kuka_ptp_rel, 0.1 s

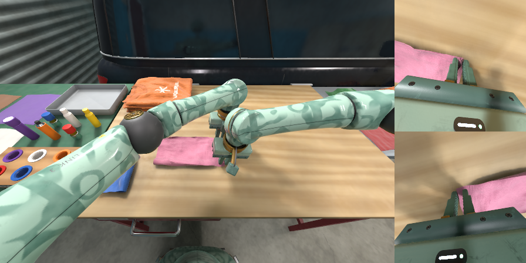R joints 106 33 -108 121 102 -83 114, 435 -98 814, 8 8 -99, 1 100 8, 13. L joints 89 -17 -80 42 112 -118 -81, 541 -94 814, -8 8 -99, 0 -100 -8, 12. Torso joints 221. Base. Head 0 49. Camera 196 -1 1251, 66 0 -75, 0 -100 0

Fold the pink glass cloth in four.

R: PTP_REL {A1 -0.05, A2 -0.08, A3 0.05, A4 -0.07, A5 -0.01, A6 0.07, A7 0.00}
R: GRIP(10.5)
L: PTP_REL {A1 -0.09, A2 0.40, A3 -0.09, A4 0.74, A5 -0.10, A6 0.04, A7 0.28}
L: GRIP(9.0)
